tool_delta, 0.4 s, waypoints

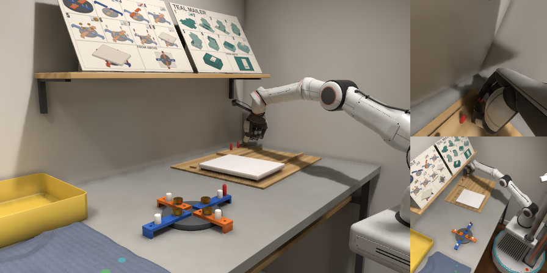R 198 334 1631, -25 97 7, 26 0 96, 0, tips 24 52 154, 26 79 157, 9 64 89, -14 60 80, -31 59 73. Base. Camera 358, 0 18 98, 100 0 0

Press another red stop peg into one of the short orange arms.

R499459464500500502500t504525487i505476485m500500500r499502499l501499500 B500500500
